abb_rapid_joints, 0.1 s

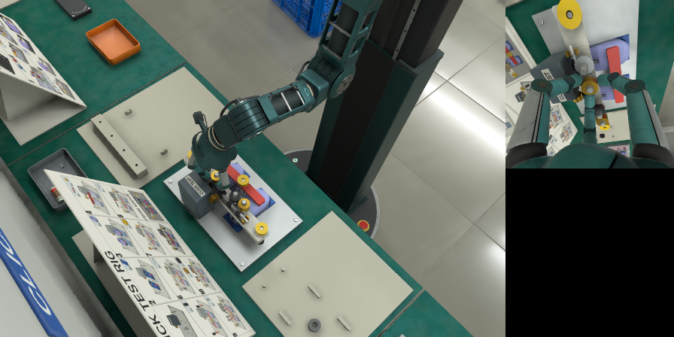R joints -3 2 109 -28 -82 -135, 432 -33 112, 0 0 -100, -71 71 1, 29, tips 0 -23 152, 20 11 152, -20 12 152. Torso joints 796. Base. Camera 732 405 1051, -35 -37 -86, -76 65 3
MoveAbsJ [-2.9,1.7,108.6,-28.5,-82.2,-135.5], vmax, fine, tool0;
g_MoveTo 29.3;
Set_thumb [0.0,-23.0,151.8];
Set_index [19.6,11.3,152.1];
Set_middle [-20.1,11.6,152.0];
Set_torso [796.5];
Set_base [0.0,0.0,0.0];

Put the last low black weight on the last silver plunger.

g_MoveTo 36.6;
Set_thumb [0.0,-26.9,151.8];
Set_index [22.8,13.3,152.1];
Set_middle [-22.7,12.8,152.0];
Set_base [0.1,0.0,0.0];
